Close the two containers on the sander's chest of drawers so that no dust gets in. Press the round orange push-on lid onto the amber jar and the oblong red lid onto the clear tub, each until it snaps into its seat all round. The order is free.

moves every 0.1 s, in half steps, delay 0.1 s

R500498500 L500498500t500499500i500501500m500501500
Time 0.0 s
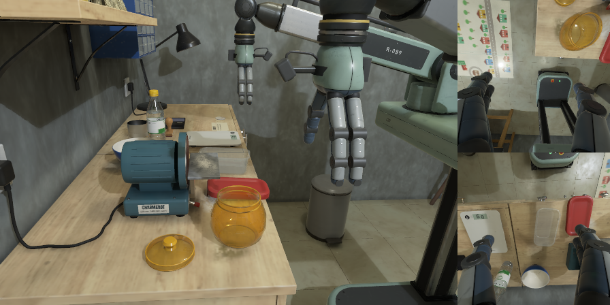C521 R514545487500600500507500400126t500425646i512574647m488574647e538490486 L537540353500600500493500600126t500575645i512426647m488426647e560486361

L487504505500500502500t500488500i500512500m500512500
L467514511500500504500t500488500i500512500m500512500
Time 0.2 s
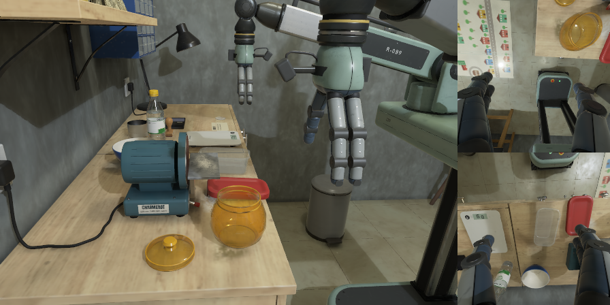C521 R513545487500600500507500400126t500425646i512574647m488574647e538490486 L537540353500600500493500600126t500574646i512427647m488427647e560486361

L440530520499500510500t500490500i500511500m500511500
L413544529499500514500t500493500i500511500m500511500
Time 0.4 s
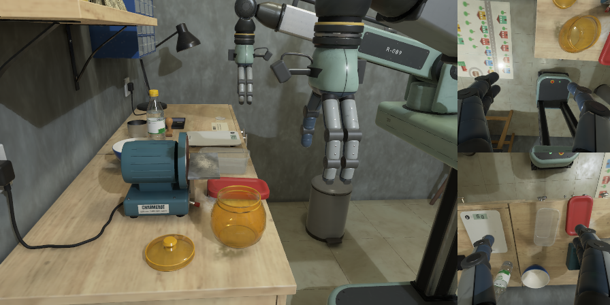C521 R513545487500600500507500400126t500425646i512574647m488574647e538490486 L534541354498600500493500600107t500563646i512439647m488439647e557487362

L396554536498500516500t500494500i500511500m500511500
L388560539498500518500t500494500i500511500m500511500
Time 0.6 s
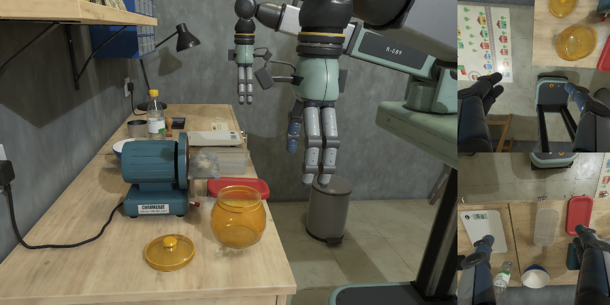C521 R513545487500600500507500400126t500425646i512574647m488574647e538490486 L528544356495600500493500600099t500560646i512444647m488444647e555489363

L386566539496500518500t500494500i500511500m500511500
L386570539496500520500t500493500i500511500m500511500
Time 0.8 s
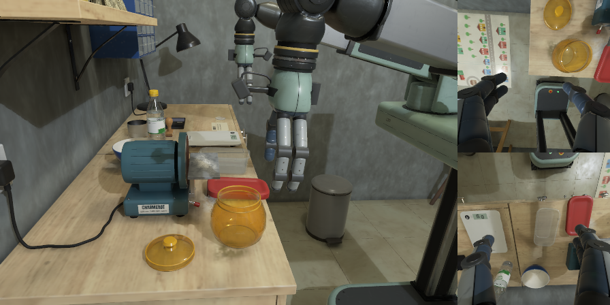C521 R513545487500600500507500400126t500425646i512574647m488574647e538490486 L519549359491600499493500600089t500556646i512450647m488450647e549493366

L386572539496500520500t500492500i500504500m500504500
L388576537498500520500t500491500i500504500m500504500
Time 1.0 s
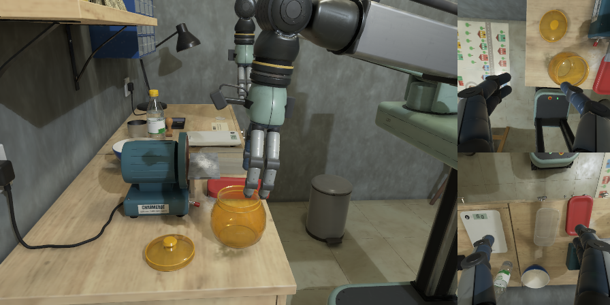C521 R513545487500600500507500400126t500425646i512574647m488574647e538490486 L510555362487599498493501600078t500552646i512457647m488457647e544497368

L390578537498500520500t500491500
L390580535498500520500t500499500i500504500m500504500
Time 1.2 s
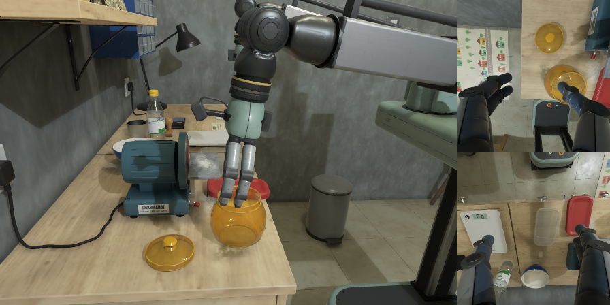C521 R513545487500600500507500400126t500425646i512574647m488574647e538490486 L501561365482598497493501600071t500546646i512458647m488458647e538502371

L392582535498500520500t500489498i500513498m500513498
L394580536498500520500t500497499i500503499m500503499
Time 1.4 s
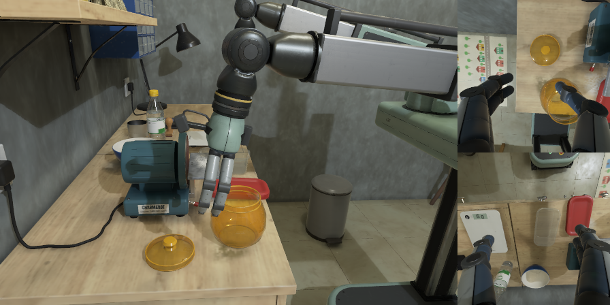C521 R513545487500600500507500400126t500425646i512574647m488574647e538490486 L492567368477597497493502600067t500544646i512460647m488460647e532508374

L406572531498500518500t500484498i500509499m500509499
L425556527499500514500t500502501i500494501m500494501
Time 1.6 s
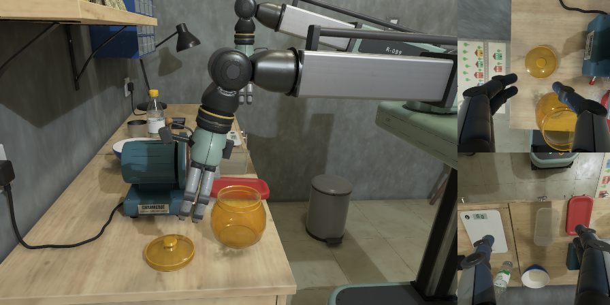C521 R513545487500600500507500400126t500425646i512574647m488574647e538490486 L484573370472596496493502600056t500539645i512466646m488466646e527514376

L450538517499500510500
L471522511
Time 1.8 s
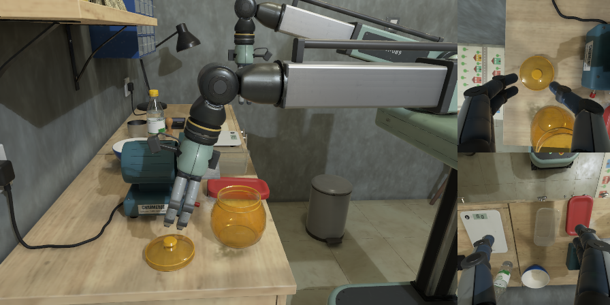C521 R513545487500600500507500400126t500425646i512574647m488574647e538490486 L478578372469595496493502600054t500536645i512465646m488465646e522519378

L485512507t500503500
L494504503
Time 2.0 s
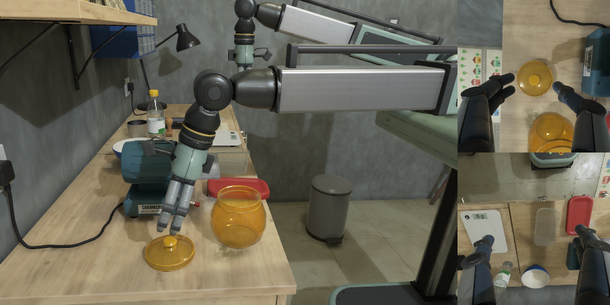C521 R513545487500600500507500400126t500425646i512574647m488574647e538490486 L476580373468595496492502600062t500540646i512461647m488461647e520521379

hold
hold
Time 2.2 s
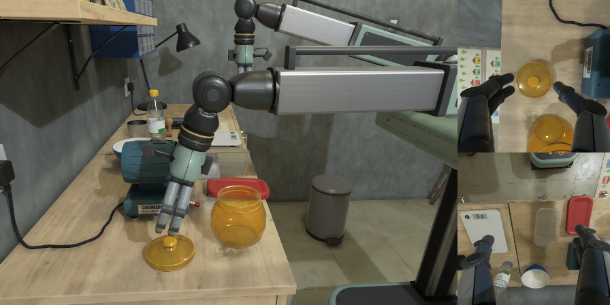C521 R513545487500600500507500400126t500425646i512574647m488574647e538490486 L475580373467594496493502600063t500541646i512461647m488461647e520522379

hold
hold
hold
L502496498
hold
hold
L500496500
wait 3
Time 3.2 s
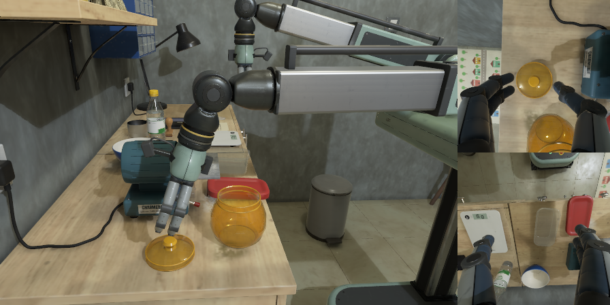C521 R513545487500600500507500400126t500425646i512574647m488574647e538490486 L475580373467594496492502600063t500541646i512461647m488461647e520522379

L502514500t500495500i500505500m500505500
L502532500
L502554500t500495500i500505500m500505500
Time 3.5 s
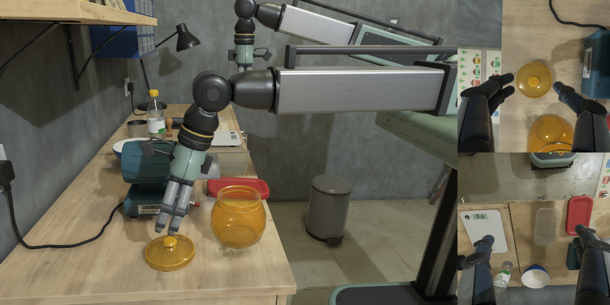C521 R513545487500600500507500400126t500425646i512574647m488574647e538490486 L475580373467594496492502600062t500540646i512461647m488461647e520522379

L500566502t500495500i500505500m500505500
L500566502t500495500i500505500m500505500
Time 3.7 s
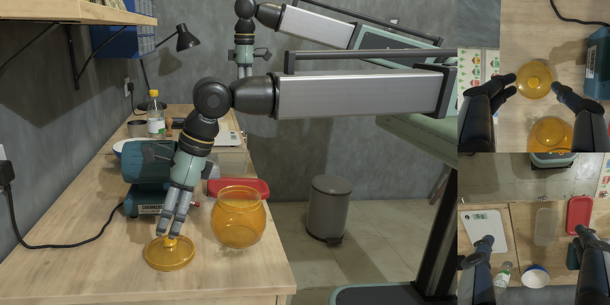C521 R513545487500600500507500400126t500425646i512574647m488574647e538490486 L475584373467594496492502600054t500536646i512465647m488465647e520525379

L500556502t500494500i500505500m500505500
L502536500t500494500i500506500m500506500
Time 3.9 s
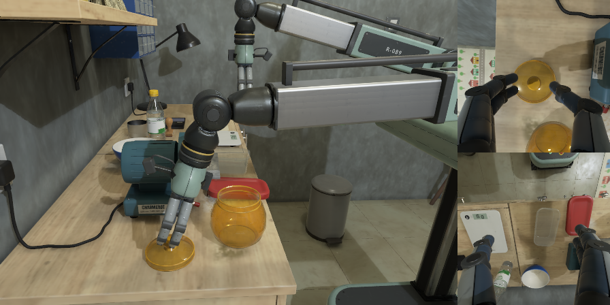C521 R513545487500600500507500400126t500425646i512574647m488574647e538490486 L475590373467594496492502600047t500533646i512468647m488468647e520532379

L502518500t500494500i500506500m500506500
Lt500494500i500506500m500506500
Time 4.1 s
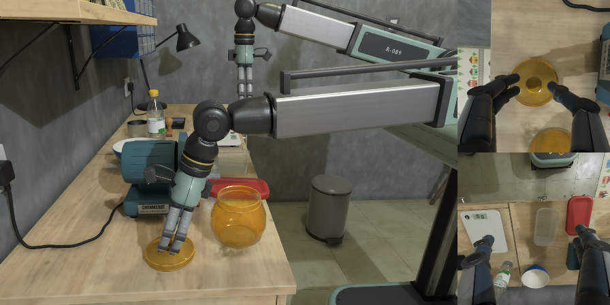C521 R513545487500600500507500400126t500425646i512574647m488574647e538490486 L475593373467594496492502600042t500530646i512471647m488471647e520533379

Lt500494500i500506500m500506500
Lt500494500i500506500m500506500
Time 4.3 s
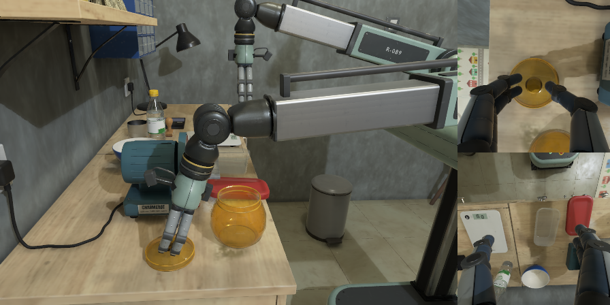C521 R513545487500600500507500400126t500425646i512574647m488574647e538490486 L475594373467594496492502600035t500526646i512474647m488474647e520534379

Lt500494500i500506500m500506500
Lt500494500i500506500m500506500
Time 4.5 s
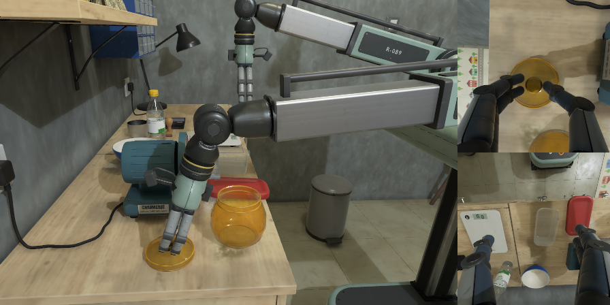C521 R513545487500600500507500400126t500425646i512574647m488574647e538490486 L475594373467594496492502600025t500521646i512479647m488479647e520534379

Lt500494500i500506500m500506500
Lt500499500i500501500m500506500
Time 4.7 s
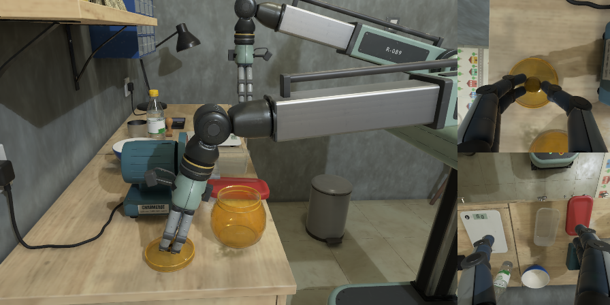C521 R513545487500600500507500400126t500425646i512574647m488574647e538490486 L475594373467594496492502600021t500519646i512481647m488481647e520534379

Lt500497499i500502499m500502499
Lt500486494i500511496m500509496
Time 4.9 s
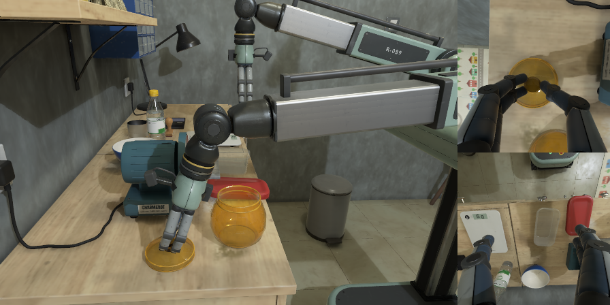C521 R513545487500600500507500400126t500425646i512574647m488574647e538490486 L475594373467594496492502600019t500518647i512482648m488483647e520534379

Lt500475488i500519492m500517492
hold
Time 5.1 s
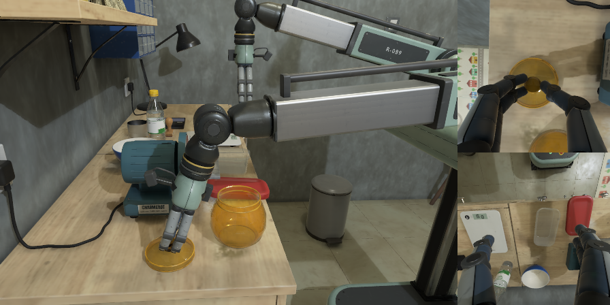C521 R513545487500600500507500400126t500425646i512574647m488574647e538490486 L475594373467594496492502600017t500517646i512482647m488484647e520534379

Li500519493m500517493
L500494500t500477489i500519492
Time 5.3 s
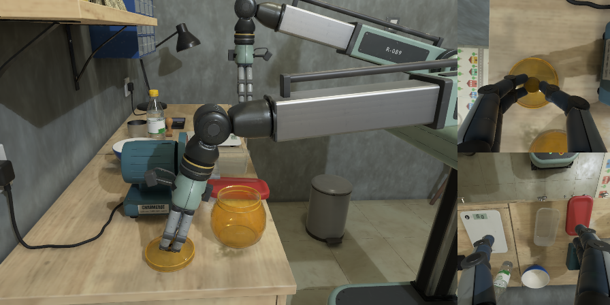C521 R513545487500600500507500400126t500425646i512574647m488574647e538490486 L475594373467594496492502600015t500516645i512483647m488485646e520534379

L504476502m500518492
L508450503t500476488i500520492
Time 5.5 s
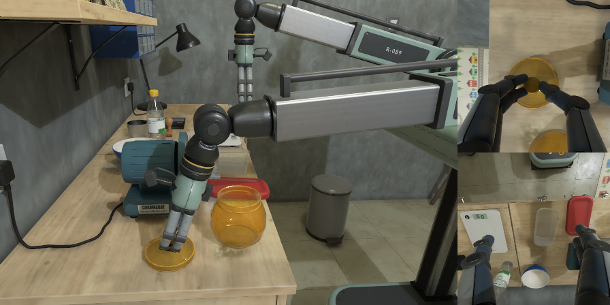C521 R513545487500600500507500400126t500425646i512574647m488574647e538490486 L475594373467594496492502600015t500516645i512483646m488485646e520534379

L514418505m500519492
L517392508t500475487i500521491
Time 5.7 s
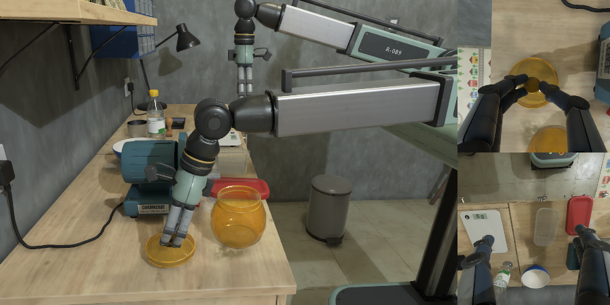C521 R513545487500600500507500400126t500425646i512574647m488574647e538490486 L476589374467594496492502600015t500516645i512483646m488485646e521529380

L523376510
L531374515t500474487i500522491m500520492
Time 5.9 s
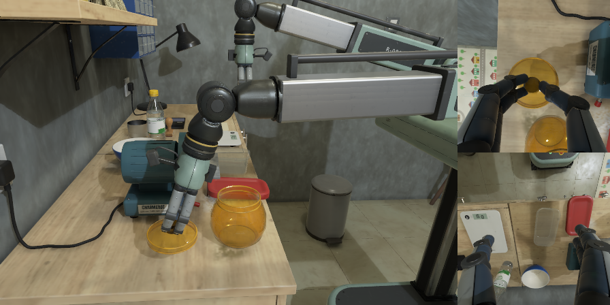C521 R513545487500600500507500400126t500425646i512574647m488574647e538490486 L477580375467594496492502600014t500516645i512483646m488485646e522522380

L548390523500500496500t500474486m500521491
L565412531501500492500t500473486i500523490
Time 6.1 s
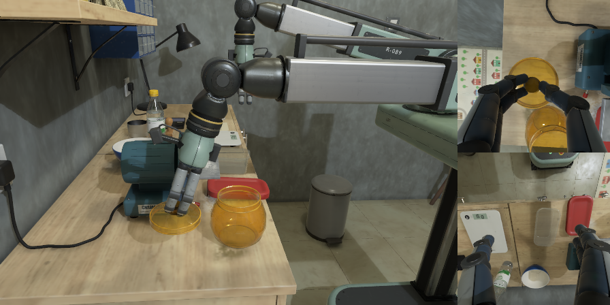C521 R513545487500600500507500400126t500425646i512574647m488574647e538490486 L479572375467594496492502600014t500515645i512483646m488485646e524517381

L583442536501500488500
L592468541501500486500t500471484i500524489m500523490
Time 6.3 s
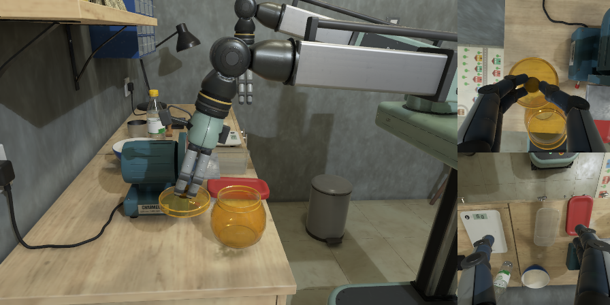C521 R513545487500600500507500400126t500425646i512574647m488574647e538490486 L484566378469595496493502600014t500515645i512483646m488485646e527511383

L598486544502500484500i500525488m500523489
L596498546502500484500i500525489
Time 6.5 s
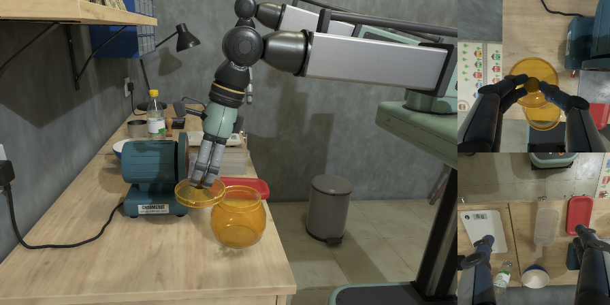C521 R513545487500600500507500400126t500425646i512574647m488574647e538490486 L492563381472596496493502600014t500515645i512483646m488485646e532507385

L585500539501500486500
L567502531501500490500
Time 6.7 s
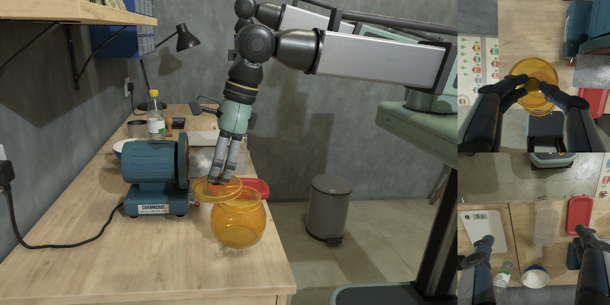C521 R513545487500600500507500400126t500425646i512574647m488574647e538490486 L501563385477597497493502600014t500515645i512483646m488485646e540507389

L544500520
L527500513500500496500
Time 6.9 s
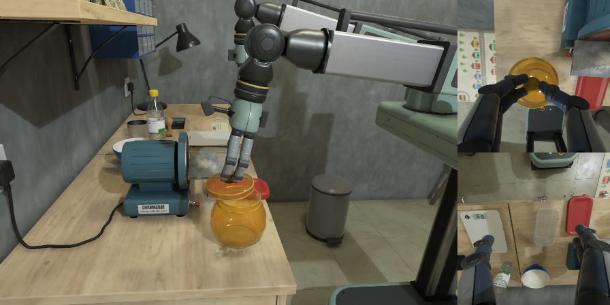C521 R513545487500600500507500400126t500425646i512574647m488574647e538490486 L504564387479598497493502600014t500515645i512483646m488485646e542507390

hold
L506498503
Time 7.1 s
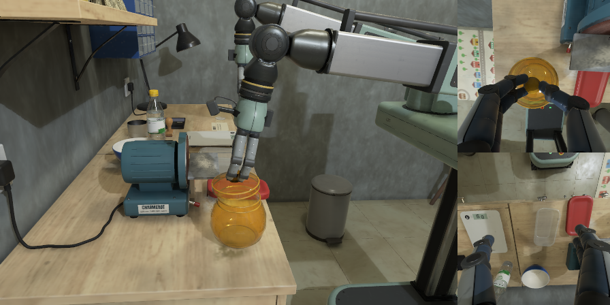C521 R513545487500600500507500400126t500425646i512574647m488574647e538490486 L506564388479598497493502600014t500515645i512483646m488485646e544507391

hold
hold
L500506502499500494500
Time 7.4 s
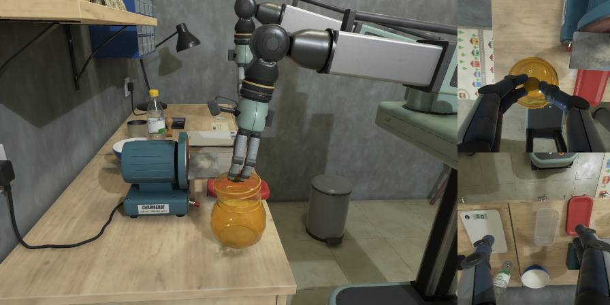C521 R513545487500600500507500400126t500425646i512574647m488574647e538490486 L507564388480598497493502600014t500515645i512483646m488485646e544507392

L500514504497500492500
L500522504495500491500
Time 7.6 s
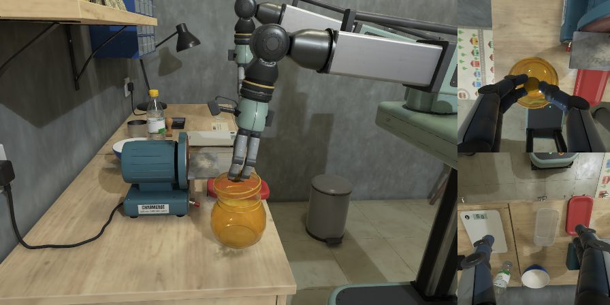C521 R513545487500600500507500400126t500425646i512574647m488574647e538490486 L507564388480598497493502600014t500515645i512483646m488485646e544507392

L502522504
L504516502
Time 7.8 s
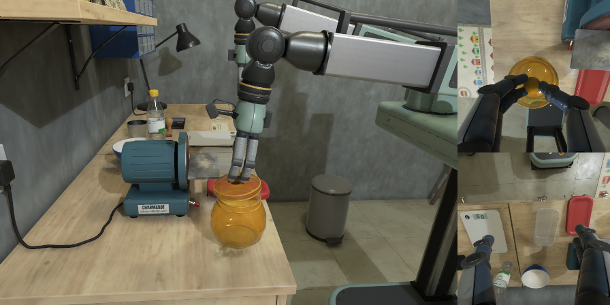C521 R513545487500600500507500400126t500425646i512574647m488574647e538490486 L507565389483598496493503600014t500515645i512483646m488485646e542508393

L506512501
L508506501
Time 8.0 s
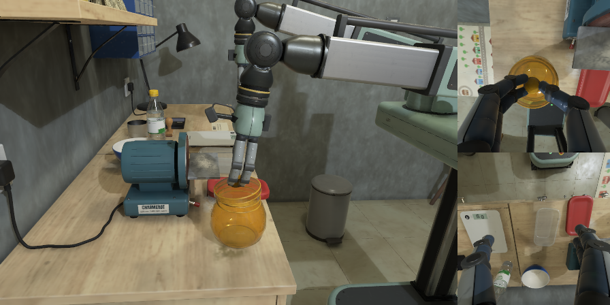C521 R513545487500600500507500400126t500425646i512574647m488574647e538490486 L507567389484599495493504600014t500515645i512483646m488485646e542509393

L510504501
L510504501499500508500
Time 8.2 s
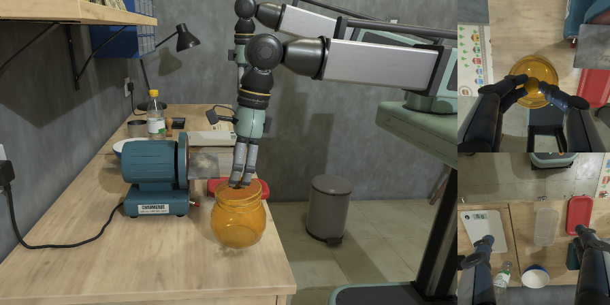C521 R513545487500600500507500400126t500425646i512574647m488574647e538490486 L507568389484599495493504600014t500515645i512483646m488485646e542510393

L512506501498500516500
L512510501498500522500
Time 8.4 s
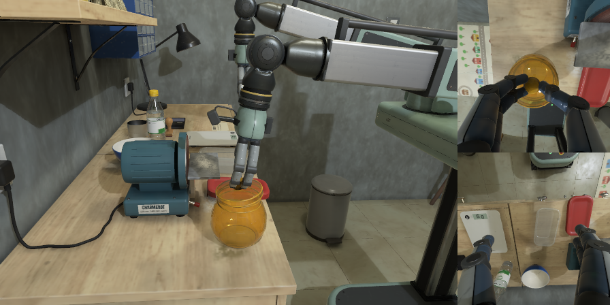C521 R513545487500600500507500400126t500425646i512574647m488574647e538490486 L508568389483598495493504600014t500515645i512483646m488485646e543510393

L512512501498500524500
hold
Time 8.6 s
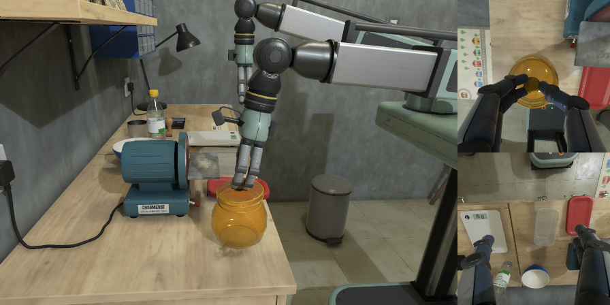C521 R513545487500600500507500400126t500425646i512574647m488574647e538490486 L509569389478597494493504600014t500515645i512483646m488485646e547512394

hold
hold
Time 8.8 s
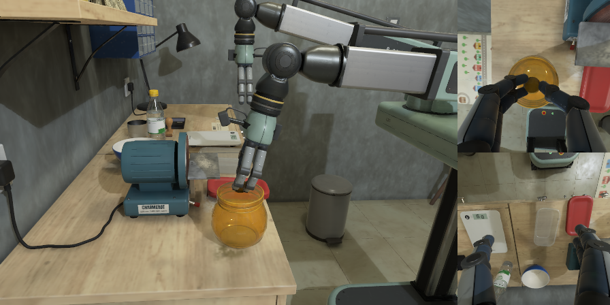C521 R513545487500600500507500400126t500425646i512574647m488574647e538490486 L509570389472596493492505600014t500515645i512483646m488485646e551513394

hold
hold
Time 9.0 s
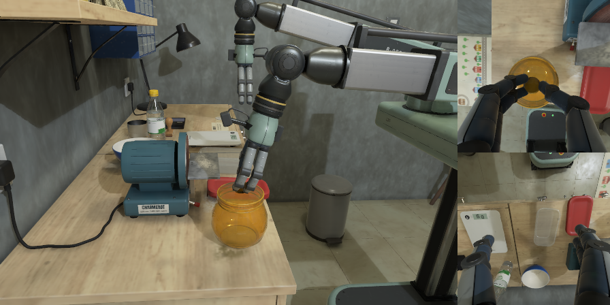C521 R513545487500600500507500400126t500425646i512574647m488574647e538490486 L510570389471595493492505600014t500515645i512483646m488485646e552514394

L502506500
L502512500
L502518500
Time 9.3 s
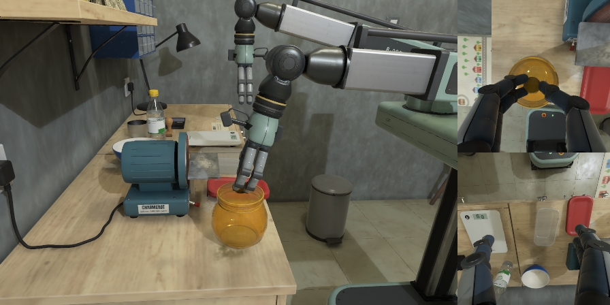C521 R513545487500600500507500400126t500425646i512574647m488574647e538490486 L510571389471595493492505600014t500515645i512483646m488485646e552514394

L500520500
L500522500
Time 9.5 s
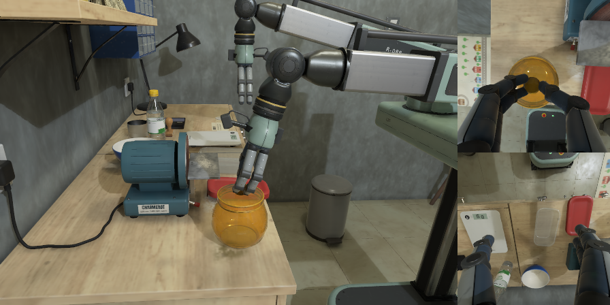C521 R513545487500600500507500400126t500425646i512574647m488574647e538490486 L510572389471595493492505600014t500515645i512483646m488485646e552515394

L500522500
hold
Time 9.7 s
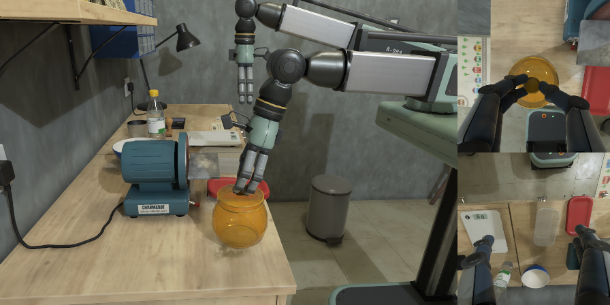C521 R514545487500600500507500400126t500425646i512574647m488574647e538490486 L510572389470595493492505600013t500515644i512483646m488485646e552515394

hold
L500510500
L500498500
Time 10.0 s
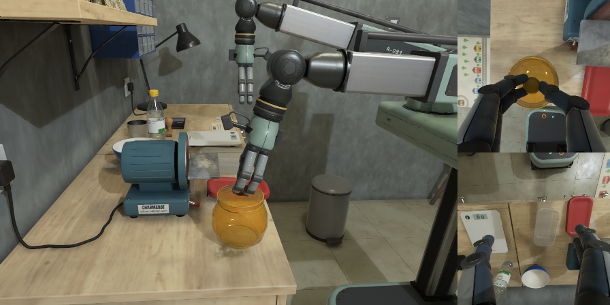C521 R514545487500600500507500400126t500425646i512574647m488574647e538490486 L510572389470595493492505600013t500514644i512483646m488485646e553515394

L500488500
L500478500
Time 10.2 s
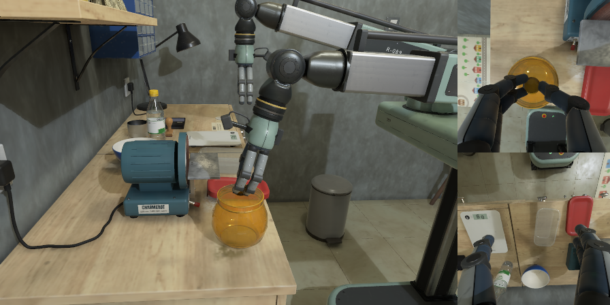C521 R514545487500600500507500400126t500425646i512574647m488574647e538490486 L510572389471595493492505600013t500514644i512483646m488485646e552515394

L502478500
hold
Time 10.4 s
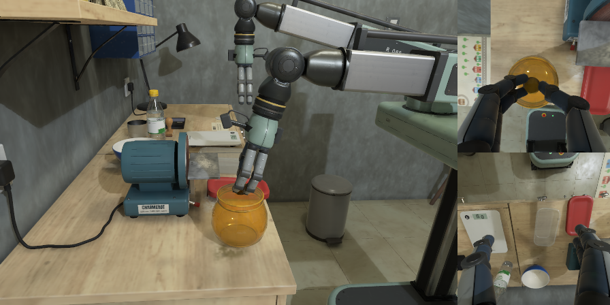C521 R513545487500600500507500400126t500425646i512574647m488574647e538490486 L509571389471595493492505600014t500515644i512483646m488485646e552514394

L502490498
hold
